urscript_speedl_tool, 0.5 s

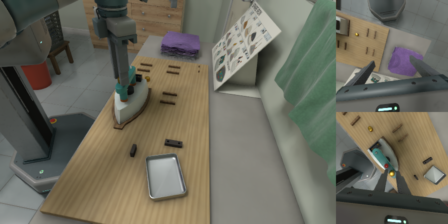R -115 291 449, 0 100 0, 59 0 -81, 30. L 17 185 908, 0 100 0, -28 0 96, 128. Base. Camera 448, 4 68 73, 100 -6 0

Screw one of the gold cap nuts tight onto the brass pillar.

speedl(in_tool([0.000, -0.001, 0.001, 0.00, 0.00, 0.24]), a=5) # right
rq_move(255) # right
speedl(in_tool([0.000, 0.000, 0.000, 0.00, 0.00, 0.00]), a=5) # left
rq_move(0) # left
set_base([0.000, 0.000, 0.000])
